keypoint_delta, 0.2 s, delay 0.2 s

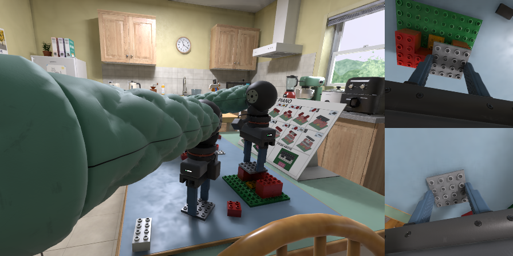R 24 281 408, 0 100 0, 47 0 88, 57. L 199 233 549, 0 100 0, -31 0 95, 57. Camera 309, 1 22 97, 100 -3 0

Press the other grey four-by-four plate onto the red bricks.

R499499500505499508495499490 L499517500503501491497501510
